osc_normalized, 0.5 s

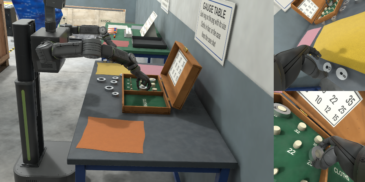R 634 -155 40, 0 0 -100, 100 -9 0, 41, tips 13 14 104, 20 68 106, 5 67 105, -9 36 47, -18 35 43. L 416 464 66, 0 0 -100, -82 57 0, 50, tips 13 -8 105, 20 -71 105, 5 -70 105, -8 -34 56, -18 -33 50. Base. Camera 471 -1783 703, 7 92 -39, 100 -5 7

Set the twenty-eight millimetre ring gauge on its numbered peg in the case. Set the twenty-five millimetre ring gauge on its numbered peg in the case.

[0.000, 0.001, -0.068, 0.000, 0.000, 0.000, 0.33, 0.000, 0.000, 0.000, 0.000, 0.000, 0.000, 0.000, 0.000, 0.000, 0.000, 0.000, 0.000, 0.000, 0.000, 0.000, 0.000, 0.000, 0.000, 0.000, 0.000, 0.000, -0.25, 0.000, 0.000, 0.000, 0.000, 0.000, 0.000, 0.000, 0.000, 0.000, 0.000, 0.000, 0.000, 0.000, 0.000, 0.000, 0.000, 0.000, 0.000]
